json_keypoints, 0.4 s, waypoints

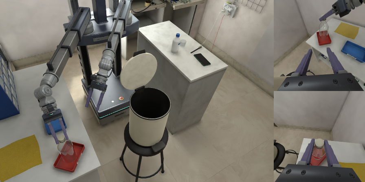R 880 -569 196, 79 2 -62, 2 -100 0, 33. L 760 -377 196, 52 -59 -62, -75 -66 0, 52. Camera 1423 -504 1028, -58 35 -73, 48 88 4
{"right": {"points": [786.0, -571.0, 269.9, 879.7, -542.5, 195.6, 880.7, -595.7, 195.6]}, "left": {"points": [697.6, -305.7, 270.4, 733.0, -400.3, 196.2, 787.0, -352.7, 196.2]}}

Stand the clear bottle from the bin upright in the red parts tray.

{"right": {"points": [785.9, -570.7, 269.9, 879.5, -529.9, 195.7, 881.0, -608.0, 195.7]}, "left": {"points": [697.4, -305.6, 270.5, 732.8, -400.2, 196.4, 786.8, -352.6, 196.4]}}
